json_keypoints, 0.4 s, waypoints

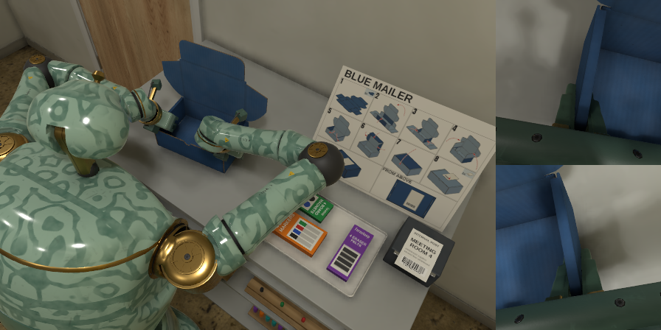R 551 -91 819, 52 1 -85, 2 -100 0, 9. L 542 134 818, 53 1 -85, 2 -100 1, 9. Base. Camera -77 -456 1701, 54 28 -80, 48 -88 2
{"right": {"points": [488.5, -92.5, 921.4, 550.5, -76.4, 818.8, 551.2, -105.7, 818.9]}, "left": {"points": [477.7, 133.2, 919.7, 542.0, 119.4, 818.2, 541.3, 148.6, 818.0]}, "base": [0.0, 0.0, 0.000]}

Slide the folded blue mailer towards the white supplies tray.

{"right": {"points": [488.1, -93.0, 921.2, 550.2, -77.7, 818.8, 550.9, -104.3, 818.7]}, "left": {"points": [477.5, 132.0, 919.6, 541.6, 122.3, 818.1, 541.1, 143.2, 817.9]}, "base": [-24.2, -79.8, 0.000]}
